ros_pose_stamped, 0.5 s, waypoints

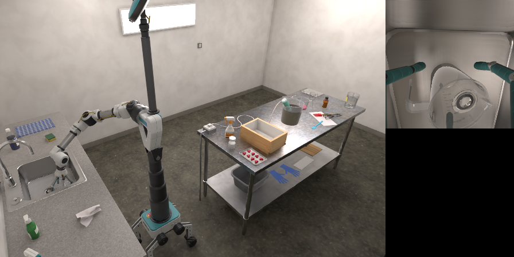R 653 -352 806, 25 -6 -97, 84 -49 25, 124, tips 0 -61 200, 53 30 200, -72 41 199. Base. Camera 658 1403 2236, -50 -69 -53, -81 59 0
pose: {position: {x: 0.6533, y: -0.3523, z: 0.8059}, orientation: {x: 0.857, y: 0.498, z: 0.096, w: 0.091}}
gripper: {position: 0.1236}
thumb: {thumb_x: 0.0000, thumb_y: -0.0606, thumb_z: 0.1996}
index: {index_x: 0.0528, index_y: 0.0304, index_z: 0.1995}
middle: {middle_x: -0.0721, middle_y: 0.0414, middle_z: 0.1993}
base: {forward: 0.0000, left: 0.0000, turn_left: 0.000}

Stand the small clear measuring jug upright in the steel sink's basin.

pose: {position: {x: 0.6506, y: -0.3528, z: 0.8361}, orientation: {x: 0.857, y: 0.498, z: 0.096, w: 0.091}}
gripper: {position: 0.1233}
thumb: {thumb_x: 0.0000, thumb_y: -0.0603, thumb_z: 0.1996}
index: {index_x: 0.0531, index_y: 0.0305, index_z: 0.1994}
middle: {middle_x: -0.0720, middle_y: 0.0414, middle_z: 0.1991}
base: {forward: 0.0000, left: -0.0002, turn_left: 0.000}
